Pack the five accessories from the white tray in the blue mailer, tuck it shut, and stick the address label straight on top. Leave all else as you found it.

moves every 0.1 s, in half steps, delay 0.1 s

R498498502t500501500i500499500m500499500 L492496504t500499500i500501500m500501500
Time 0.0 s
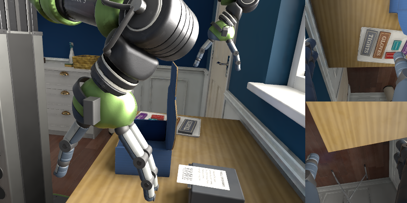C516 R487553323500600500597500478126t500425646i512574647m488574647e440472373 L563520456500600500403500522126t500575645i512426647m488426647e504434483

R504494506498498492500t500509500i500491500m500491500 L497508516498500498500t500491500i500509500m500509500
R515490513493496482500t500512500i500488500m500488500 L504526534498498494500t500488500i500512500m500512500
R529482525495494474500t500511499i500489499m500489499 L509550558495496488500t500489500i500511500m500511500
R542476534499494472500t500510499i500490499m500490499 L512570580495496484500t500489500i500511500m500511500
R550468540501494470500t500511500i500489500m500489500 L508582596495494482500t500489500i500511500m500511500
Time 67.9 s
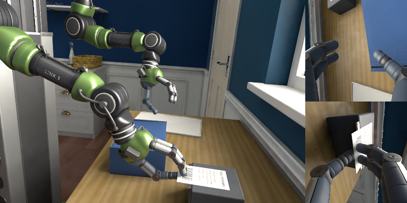C516 R522576366589542483542409492000t500491646i512508647m488508647e405496387 L515555436541570441428564525060t500539646i512462647m488462646e426493498

R504478500t500510495i500492496m500489496
R506454498t500510495
R508428498m500491496
R506410502t500509496i500493497m500491496
R497398516
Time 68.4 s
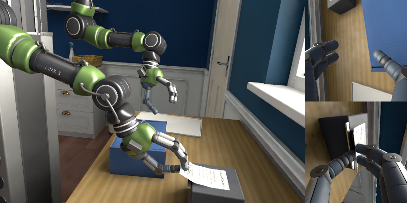C516 R524566366589543483542410492000t500493644i512506646m488505647e402496387 L515555436541570441428564525060t500539646i512462647m488462646e426493498

R482396537500498500500
R463422568500496500500
R444454595500494498500
R433478613500492498500
R427488619500492498500
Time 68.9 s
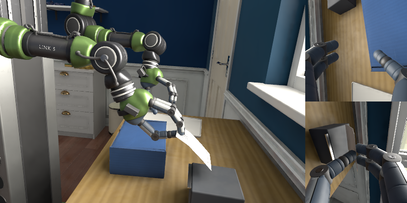C516 R518552378589543485542410493000t500493644i512506646m488505647e389494387 L515555436541570441428564525060t500539646i512462647m488462646e426493498

R425492620500492500500
R425492620500492500500
R427492619500490500500
R429496617500490498500
R435508607
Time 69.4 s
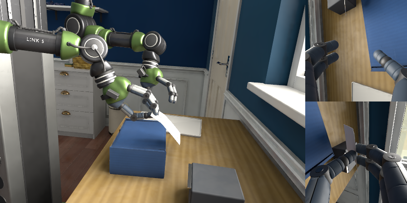C516 R502550404590543490543410496000t500493644i512506646m488505647e381492376 L515555436541570441428564525060t500539646i512462647m488462646e426493498

R442526591502494500500
R457544560
R467556532502496500500
R470558511
R468554503500498500500
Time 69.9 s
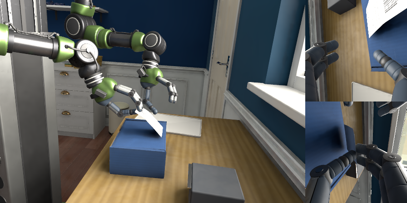C516 R492557418590542493542409497000t500493644i512506646m488505647e385492371 L515555436541570441428564525060t500539646i512462647m488462646e426493498

R468548501
R470540503
R480526503
hold
hold
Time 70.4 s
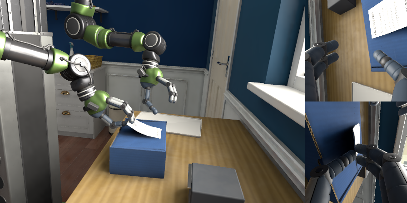C516 R487566419590542494542409497000t500493644i512506646m488505647e385492369 L515555436541570441428564525060t500539646i512462647m488462646e426493498

hold
hold
L503504470
L505510438
L504518408
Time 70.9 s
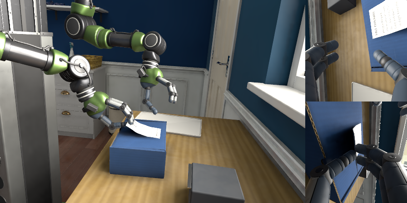C516 R487566419590542494542409497000t500493644i512506646m488505647e385492369 L515556433541570441428564525060t500539646i512462647m488462646e429494498

L497524400
L494528418
L493532444
R498500500 L495532472
R498500500500500502500 L498530490
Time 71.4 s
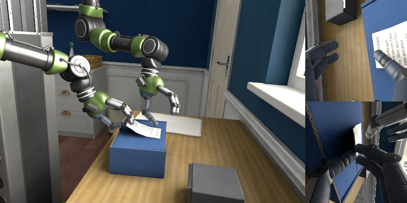C516 R487566419590543494542410497000t500493644i512506646m488505647e385492369 L515562417541570441428564525060t500539646i512462647m488462646e437495496

R500500500501500514500 L498526498
R502502500501500526500 L498522500
R506502500502500538500
R506504500504500544500 Lt500504500
R508504500504500546500
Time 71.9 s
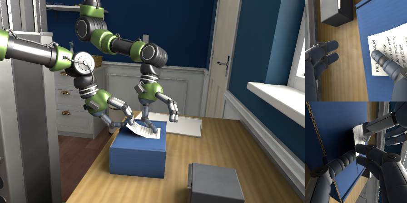C516 R487567418583556494556417496000t500493644i512506646m488505647e386493374 L514565416541570441427564525055t500534645i512462647m488462646e438495495

R508504502504500542500t500506498i500495498m500493497 Lt500508501
R506500502501500530500t500502499i500498499m500498499 Lt500509501
R504498502501500520500t500499500i500501500m500501500 Lt500510501
R500498502501500516500t500498500i500502500m500502500 Lt500511501
R496500500503500520500t500497500i500504500m500503500 Lt500511501
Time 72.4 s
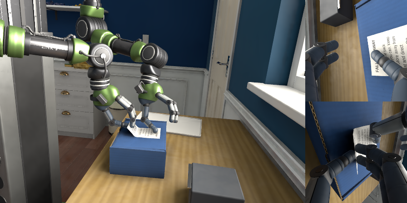C516 R488568419567574495574433495000t500492645i512507646m488506647e391494379 L514565416540570441427564525055t500535645i512462647m488462646e438495495

R494500500503500526500t500496500i500505500m500505500 Lt500512501
R492500500501500530500t500494500i500505501m500507500 L500508502t500513501
R490498500501500530500t500495500m500505500 Lt500513502
R490498500501500526500t500495500i500503501 Lt500513502
R490498500501502518500i500502500 Lt500513502
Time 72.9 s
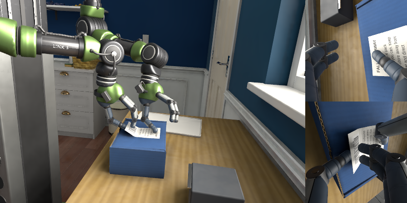C516 R487569419551586497586449494011t500485646i512513647m488513647e397495383 L515565416540570441427563525057t500537645i512462647m488462646e438495495

R490498500 Lt500514501
R488498501
R490498500500500502500t500497500 Lt500514501
R490498500 Lt500515501
hold
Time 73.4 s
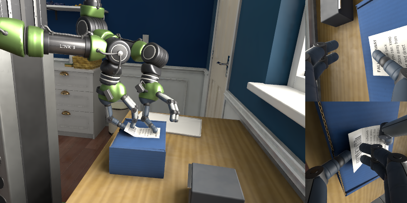C516 R486569419547588497588453493013t500484645i512514647m488514647e399495384 L515565416540570441427563525058t500537645i512462647m488462646e438495495

Rt500499500 Lt500516501
Rt500502500
Rt500503500
Lt500516500
Lt500517500
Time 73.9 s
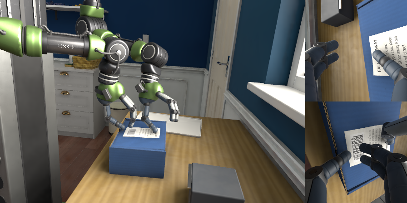C516 R485568419547588497588453493013t500484646i512514647m488514647e398495384 L515565416540570441427564525058t500538646i512462647m488462646e438495495

hold
hold
Lt500517500
R502500500
Lt500518500
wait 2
R485494489t500496500i500504500m500504500 Lt500518499
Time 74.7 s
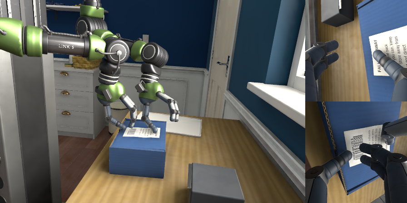C516 R485569419547588497588453493012t500485646i512514647m488514647e398495384 L515565416541570441427564525059t500538646i512462647m488462646e438495495

R475488473t500491500i500509500m500509500
R473484443502496496500 Lt500519499
R486482423506490492500 Lt500518500
R503486424513484485500 Lt500518500
R517490441519478481500
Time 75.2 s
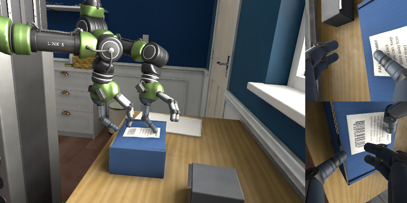C516 R482566409549587501587451495029t500476646i512522647m488522647e388494382 L515565416541570441427564525060t500539645i512462647m488462646e439495495

R526494457521474477500
R528496465521470475500
R528496467521470475500
R528496467523470475500
R528496467523470473500
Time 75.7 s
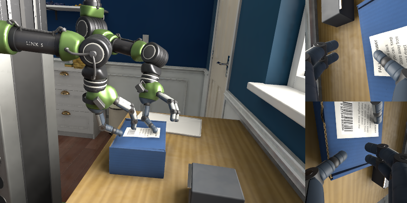C516 R487564401560576525578437503030t500476646i512523647m488523647e384493387 L515565416541570441427564525060t500539645i512462647m488462646e439495495

R530496467523472473500 Lt500519500
R529504471521474475500
R525512475517476479500 L496514506
R517526483511484487500 L493510522
R512534489506492494500 L484508539
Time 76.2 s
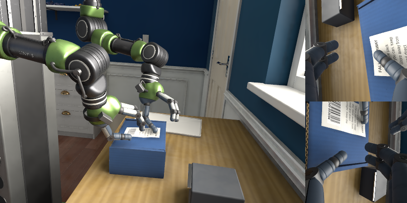C516 R493565395565559548565424506030t500476646i512523647m488523647e390494391 L515564416541569441427564525060t500539645i512462647m488462646e438495495

R506528498 L460508542t500518500
L435510533
L417512520
R500508502t500495501 L410512512t500516500
Rt500494502 L410512508
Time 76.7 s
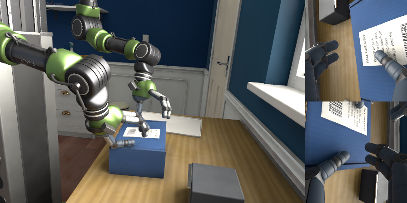C516 R494568394564558550564423506026t500480644i512523647m488523647e392495391 L505564421541569441428564525062t500541646i512462647m488462646e429493503

Rt500493502 L414512500t500515500
Rt500492502 L433512477t500514500
Rt500491502 L458512454
L500510446t500514500
Rt500490502 L536508450t500513500
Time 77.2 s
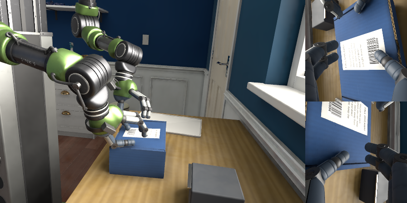C516 R494568394564558550564423507026t500479645i512523647m488523647e392495391 L492565417541570441428564525062t500541646i512462647m488462646e430492509

Rt500490502 L564508465
Rt500489502 L581508478t500510500
Rt500489502 L590510488t500508500
Rt500488502 L594510492t500506500
Rt500488502 L588510494t500504500
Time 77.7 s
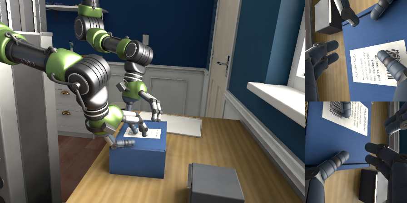C516 R494568394565558550564423506027t500479645i512523647m488523647e392495391 L504564411539570441426563526066t500546646i512462647m488462646e437495498

Rt500487502 L578510496t500503500
L554510498t500502500
Rt500486502 Lt500501501
Lt500499501
Rt500485502 Lt500498501
